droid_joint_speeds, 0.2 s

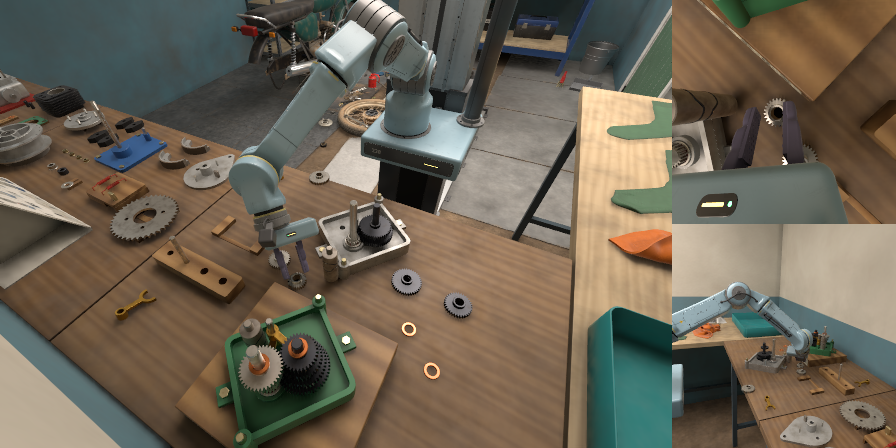R joints -6 58 -26 77 61 65 53, 752 10 43, 40 51 -77, 78 -62 -1, 28. Torso joints 522. Base. Camera 1006 273 538, -60 -35 -72, -48 88 -3

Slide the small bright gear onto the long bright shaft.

[0.00, 0.01, 0.01, 0.01, 0.02, -0.02, -0.02, 0.62, 0.000, 0.000, 0.000, 0.00]
